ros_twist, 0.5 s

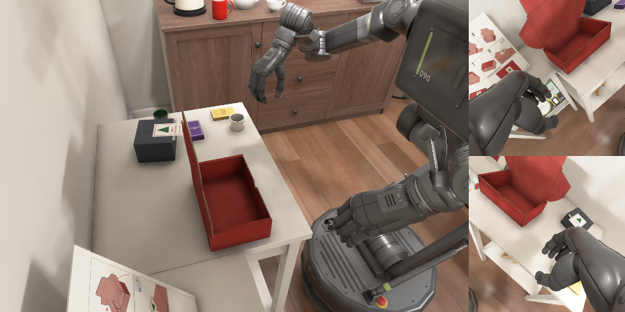R 412 -231 935, -6 17 -98, 96 26 -1, 35, tips 15 22 124, 21 72 126, 4 72 125, -12 72 121, -27 74 109. L 410 240 933, -5 -17 -98, -97 26 0, 34, tips 15 -22 125, 21 -72 126, 4 -72 126, -12 -72 122, -27 -74 109. Base. Camera 736 518 1444, -20 -71 -68, -96 27 0

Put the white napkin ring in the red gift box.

right_twist: {linear: {x: 0.001, y: 0.000, z: -0.026}, angular: {x: -0.01, y: -0.01, z: 0.00}}
right_gripper: {position: 0.034}
right_thumb: {thumb_x: 0.000, thumb_y: 0.000, thumb_z: 0.000}
right_index: {index_x: 0.000, index_y: 0.000, index_z: 0.000}
right_middle: {middle_x: 0.000, middle_y: 0.000, middle_z: 0.000}
right_ring: {ring_x: 0.000, ring_y: 0.000, ring_z: 0.000}
right_little: {little_x: 0.000, little_y: 0.000, little_z: 0.000}
left_twist: {linear: {x: 0.000, y: 0.000, z: -0.025}, angular: {x: 0.00, y: 0.00, z: 0.00}}
left_gripper: {position: 0.035}
left_thumb: {thumb_x: 0.000, thumb_y: 0.000, thumb_z: 0.000}
left_index: {index_x: 0.000, index_y: 0.000, index_z: 0.000}
left_middle: {middle_x: 0.000, middle_y: 0.000, middle_z: 0.000}
left_ring: {ring_x: 0.000, ring_y: 0.000, ring_z: 0.000}
left_little: {little_x: 0.000, little_y: 0.000, little_z: 0.000}
cmd_vel: {linear: {x: 0.000, y: 0.000}, angular: {z: 0.000}}
